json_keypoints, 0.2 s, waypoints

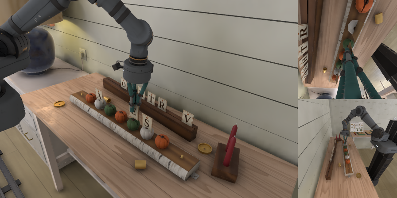R 500 -178 139, 0 10 -100, -50 -86 -8, 7. Base. Camera 21 -674 570, 66 58 -49, 67 -74 3
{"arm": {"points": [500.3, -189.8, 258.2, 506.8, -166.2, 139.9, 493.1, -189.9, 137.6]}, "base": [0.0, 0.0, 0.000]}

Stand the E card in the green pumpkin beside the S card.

{"arm": {"points": [496.8, -189.9, 249.2, 503.1, -166.5, 130.8, 489.7, -190.0, 128.6]}, "base": [0.0, -0.5, 0.000]}
